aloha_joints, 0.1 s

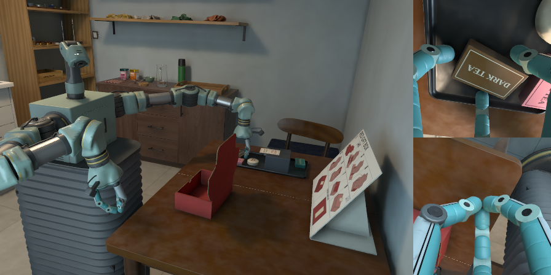R joints 97 75 -79 138 130 -107 -63, 363 -298 123, 22 13 -97, -93 34 -17, 3, tips 0 -9 146, 8 4 147, -8 5 146. L joints 98 43 -115 46 -102 97 -81, 605 469 25, 0 0 -100, 61 -79 0, 71, tips 0 44 147, 37 -21 147, -38 -22 147. Torso joints 196. Base. Camera 793 -962 620, -24 91 -34, 96 27 4
[1.714, 0.746, -2.000, 0.810, -1.777, 1.687, -1.406, 0.50, 0.000, 0.044, 0.147, 0.037, -0.021, 0.147, -0.038, -0.022, 0.147, 1.694, 1.305, -1.371, 2.404, 2.277, -1.867, -1.101, 0.02, 0.000, -0.009, 0.146, 0.008, 0.004, 0.147, -0.008, 0.005, 0.146, 0.196, 0.000, 0.000, 0.000]

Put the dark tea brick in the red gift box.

[1.712, 0.744, -1.999, 0.806, -1.776, 1.685, -1.408, 0.44, 0.000, 0.039, 0.147, 0.033, -0.019, 0.147, -0.033, -0.019, 0.147, 1.694, 1.305, -1.371, 2.403, 2.277, -1.867, -1.101, 0.02, 0.000, -0.009, 0.146, 0.008, 0.005, 0.146, -0.009, 0.005, 0.147, 0.196, 0.000, 0.000, 0.000]
